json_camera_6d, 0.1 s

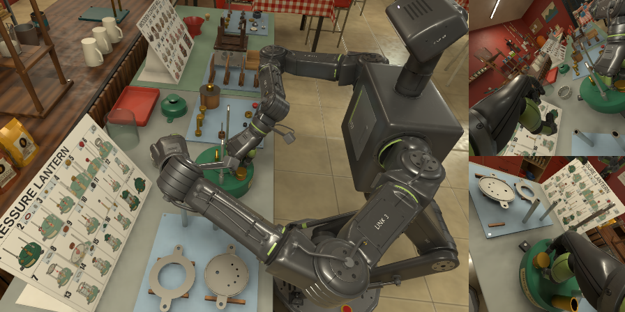R 17 44 975, -7 71 70, -86 31 -40, 14, tips 7 27 123, 15 67 125, 7 45 69, -10 41 62, -21 40 56. L -136 20 766, -15 40 90, 27 90 -35, 28, tips 16 -17 107, 16 -76 108, 6 -44 74, -10 -40 66, -21 -39 59. Base. Camera 808, 5 -71 -71
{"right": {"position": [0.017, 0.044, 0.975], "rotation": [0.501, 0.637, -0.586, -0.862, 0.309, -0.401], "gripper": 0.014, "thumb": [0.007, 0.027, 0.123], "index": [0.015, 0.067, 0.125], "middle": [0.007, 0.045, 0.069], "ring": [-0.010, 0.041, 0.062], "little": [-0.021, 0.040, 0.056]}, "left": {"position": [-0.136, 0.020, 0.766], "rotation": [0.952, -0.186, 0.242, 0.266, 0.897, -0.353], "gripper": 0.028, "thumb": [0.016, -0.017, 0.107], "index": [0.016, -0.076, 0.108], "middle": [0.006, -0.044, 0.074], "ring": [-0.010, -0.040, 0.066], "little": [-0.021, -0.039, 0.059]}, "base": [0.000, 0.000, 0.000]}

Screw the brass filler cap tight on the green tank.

{"right": {"position": [0.020, 0.045, 0.972], "rotation": [0.503, 0.634, -0.588, -0.861, 0.311, -0.401], "gripper": 0.019, "thumb": [0.015, 0.021, 0.124], "index": [0.016, 0.071, 0.125], "middle": [0.007, 0.045, 0.070], "ring": [-0.010, 0.041, 0.062], "little": [-0.021, 0.040, 0.056]}, "left": {"position": [-0.135, 0.020, 0.765], "rotation": [0.952, -0.186, 0.243, 0.265, 0.897, -0.353], "gripper": 0.028, "thumb": [0.016, -0.017, 0.107], "index": [0.016, -0.076, 0.108], "middle": [0.006, -0.044, 0.074], "ring": [-0.010, -0.040, 0.066], "little": [-0.022, -0.039, 0.060]}, "base": [0.000, 0.000, 0.000]}
